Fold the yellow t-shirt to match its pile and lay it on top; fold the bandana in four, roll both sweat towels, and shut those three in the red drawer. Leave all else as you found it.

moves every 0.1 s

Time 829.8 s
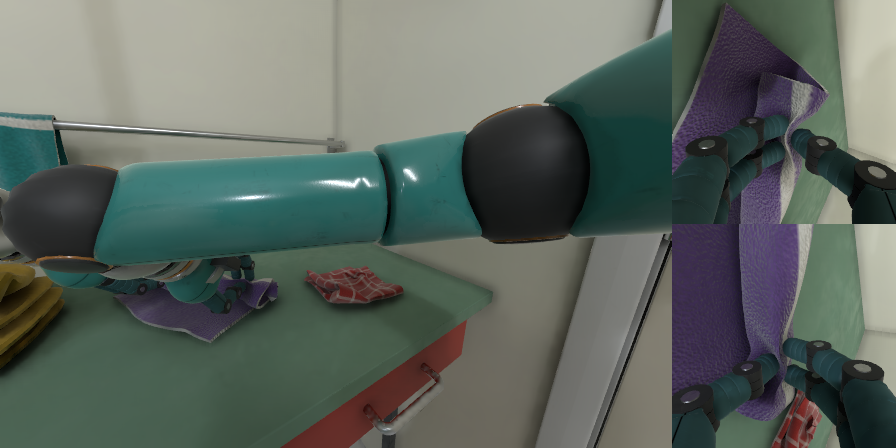C515 R463547336505562579504421561002t500488645i512507648m488506648e534503293 L425544339505561579504421561002t500514646i512496646m488494647e382488233 E486514

R500500500 L500500500
hold
hold
R500501496495500500500 L500501496495500500500
R499501492491500501500e502497502 L499502491491500501500
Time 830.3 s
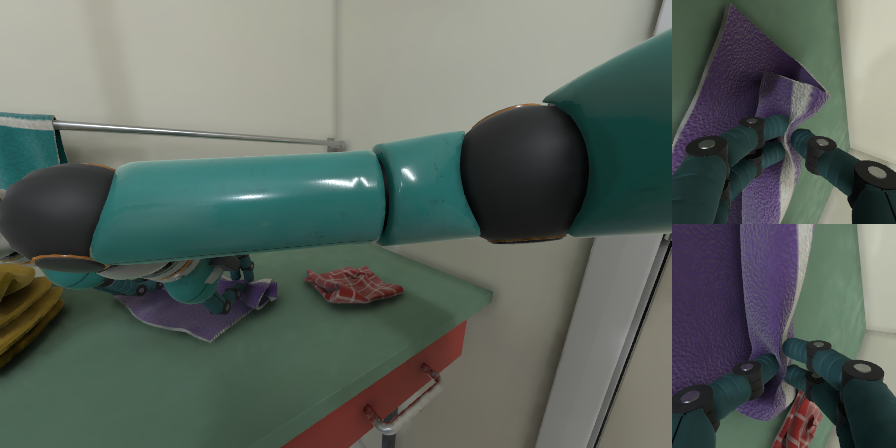C515 R463547335505564577504423564002t500488645i512507648m488506648e534503293 L425544338505564577503423564002t500514646i512496646m488494647e382487234 E486514

R499501490489500501500e502497502 L499501490489501501500
R500502490489500501500e502499501 L500502490488501501500
R500502490488500501500 L499502491488500501500
R499503490488500501500 L499503491488500501500
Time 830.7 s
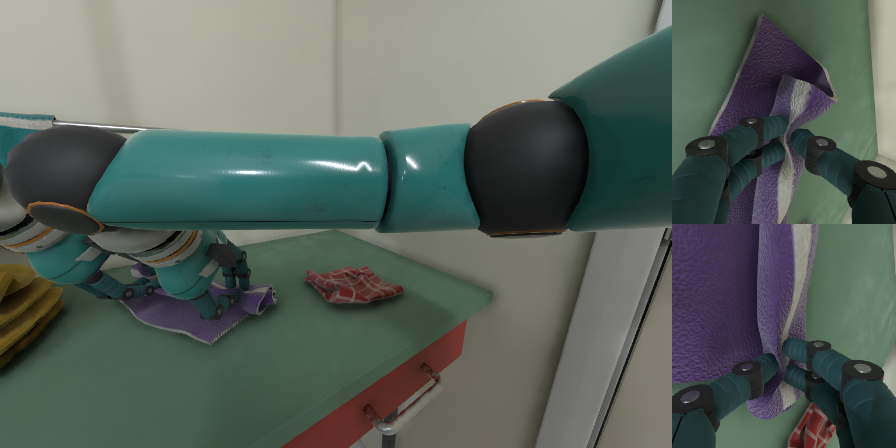C515 R463548331504576565505435576002t500487645i512507648m488506648e535502294 L425545333504576565505435576002t500514646i512495647m488494647e382480236 E486514

R499504490488500501500 L499504490488500501500
R499504491488500501500 L500503491488500501500
R500504492488500500500 L500504492488500501500
R500505492490500500500 L500505492489500501500
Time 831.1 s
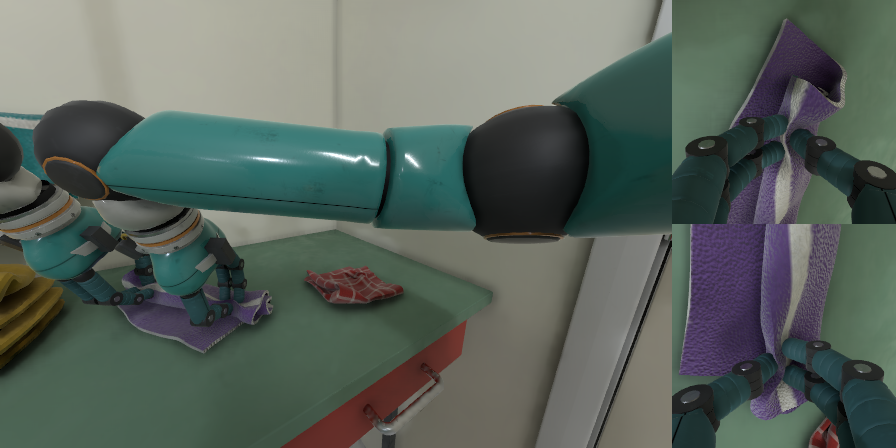C515 R463550326503586550506450586002t500487645i512507648m488505647e535503293 L425547329503586551505449586001t500513646i512495647m488494647e384477239 E486514

R500503495494500501500 L500503495
L499501498498500500500
L499500500499500500500
L500500500
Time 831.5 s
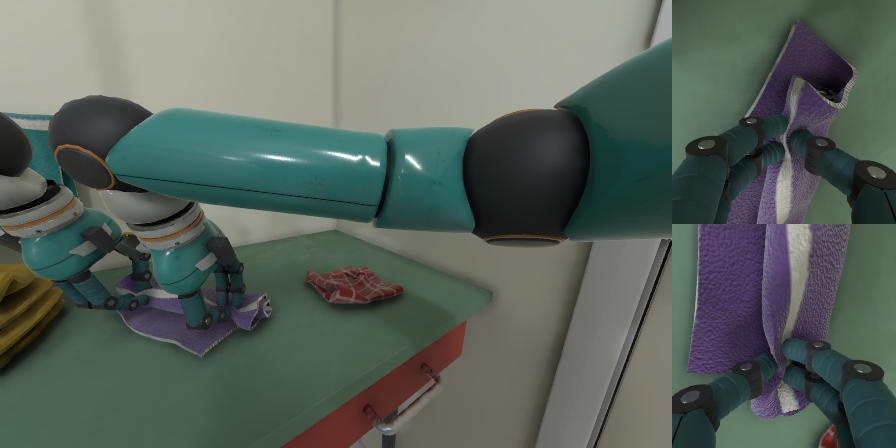C515 R462550325503589546506454589002t500487645i512507648m488505647e535504293 L425548327503589545506455589001t500513646i512495647m488494647e385476240 E486514

R500501500
L500500500
hold
R500500500499500500500m500491496 L500500500499500500500t500489495
